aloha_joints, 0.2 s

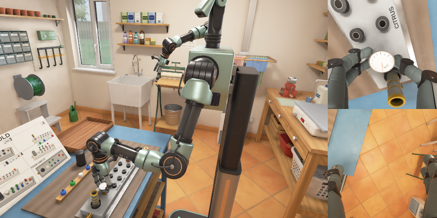R joints 1 119 137 -95 61 -59, 432 -369 444, 41 -15 -90, 32 -90 29, 126, tips 0 -75 146, 12 74 147, -12 74 147. L joints 3 22 96 22 -98 -23, 434 356 86, 0 0 -100, -90 43 0, 33, tips 0 26 145, 12 -24 147, -12 -25 146. Torso joints 907. Base. Camera 14 901 745, 25 -89 -39, -96 -28 3
[0.056, 0.384, 1.670, 0.390, -1.718, -0.408, 0.26, 0.000, 0.026, 0.145, 0.012, -0.024, 0.147, -0.012, -0.025, 0.146, 0.022, 2.076, 2.393, -1.656, 1.057, -1.021, 1.00, 0.000, -0.075, 0.146, 0.012, 0.074, 0.147, -0.012, 0.074, 0.147, 0.907, 0.000, 0.000, 0.000]

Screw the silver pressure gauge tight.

[0.065, 0.384, 1.660, 0.389, -1.720, -0.909, 0.15, 0.000, 0.009, 0.140, 0.012, -0.011, 0.143, -0.012, -0.013, 0.143, 0.017, 2.086, 2.391, -1.653, 1.047, -1.020, 1.00, 0.000, -0.075, 0.146, 0.012, 0.074, 0.147, -0.012, 0.074, 0.147, 0.907, 0.000, 0.000, 0.000]
